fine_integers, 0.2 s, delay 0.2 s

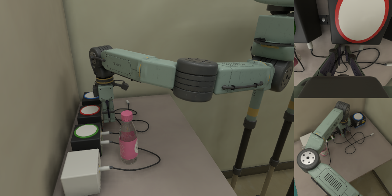R 759 -192 52, -1 1 -100, -8 -100 -1, 11. Base. Camera 792 509 464, -24 -87 -43, -96 27 -1
75911,-19218,5237,-31316,1266,109,1088,0,0,0

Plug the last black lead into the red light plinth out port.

77060,-19413,5237,-31383,1270,-160,9,-5,1,0
